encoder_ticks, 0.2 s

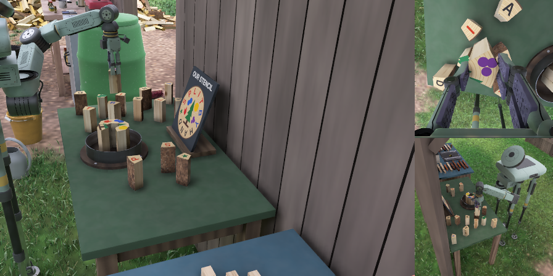R joints -81 113 63 101 61 109 -40, 614 169 250, 1 1 -100, 16 -99 -1, 41. Torso joints 585. Base. Camera 232 -1570 775, 40 80 -44, 90 -43 4
1130,3339,2769,3199,2741,3286,1592,41,585,0,0,2048

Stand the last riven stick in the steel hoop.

1157,3348,2736,3261,2696,3279,1558,35,584,0,0,2048
